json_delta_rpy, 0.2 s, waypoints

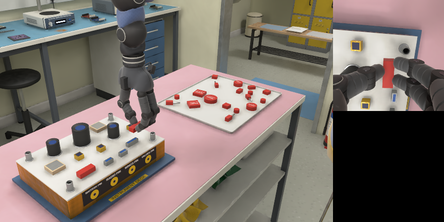R 691 -13 138, -2 -1 -100, -100 3 2, 12, tips 0 -17 176, 15 16 177, -15 17 177. Base. Camera 108 608 616, 54 -70 -46, -79 -61 0

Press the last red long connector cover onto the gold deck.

{"arm": {"position": {"x": -0.2, "y": 21.1, "z": -15.3}, "rotation": {"roll": 0.2, "pitch": -0.3, "yaw": -1.0}, "grip": 0.00, "thumb": {"thumb_x": 0.0, "thumb_y": 22.0, "thumb_z": -10.0}, "index": {"index_x": 0.0, "index_y": -17.3, "index_z": -7.1}, "middle": {"middle_x": 0.0, "middle_y": -16.2, "middle_z": -6.8}}}
